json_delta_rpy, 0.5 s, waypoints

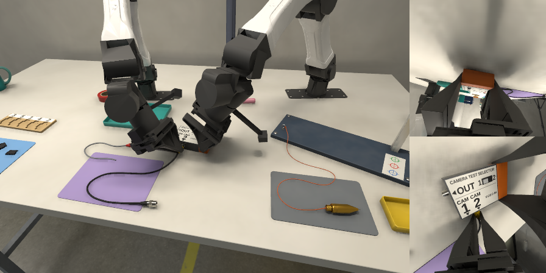R 374 -147 819, 21 45 -87, 29 82 49, 10. L 347 -73 818, -22 -58 -79, 95 -31 -3, 60. Camera 832 -48 1219, -78 -5 -62, -4 100 -4

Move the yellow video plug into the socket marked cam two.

{"right": {"position": {"x": 8.3, "y": 0.7, "z": 0.5}, "rotation": {"roll": -1.4, "pitch": -0.5, "yaw": 0.8}, "grip": 0.00}, "left": {"position": {"x": 6.7, "y": 0.2, "z": -0.3}, "rotation": {"roll": -0.2, "pitch": -0.8, "yaw": 1.2}, "grip": 0.66}}
